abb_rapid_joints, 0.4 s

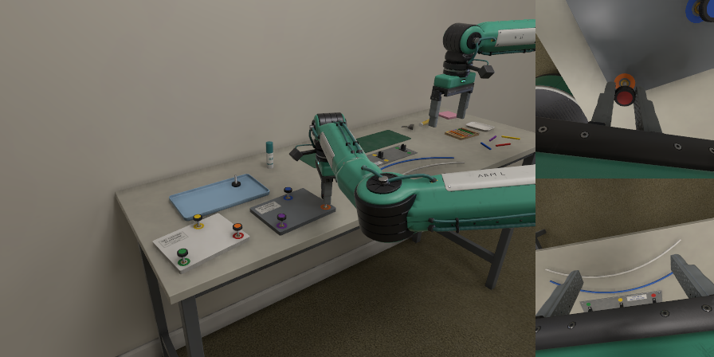R joints 108 9 -95 84 -72 90 -106, 575 56 241, 0 0 -100, 0 100 0, 110. L joints 72 49 -70 78 77 -93 -91, 680 388 46, 0 -1 -100, 88 -47 0, 24. Torso joints 561. Camera -41 1001 590, 77 -45 -46, -52 -85 -3
T_ROB_R: MoveAbsJ [108.2,9.3,-94.7,83.8,-72.1,90.3,-106.2], vmax, fine, tool0;
T_ROB_R: g_MoveTo 110.0;
T_ROB_L: MoveAbsJ [71.7,48.5,-69.8,77.8,77.1,-93.2,-91.4], vmax, fine, tool0;
T_ROB_L: g_MoveTo 23.7;
Set_torso [560.8];

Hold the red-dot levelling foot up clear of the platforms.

T_ROB_L: MoveAbsJ [69.1,47.7,-65.4,77.9,74.7,-95.2,-40.3], vmax, fine, tool0;
T_ROB_L: g_MoveTo 18.8;
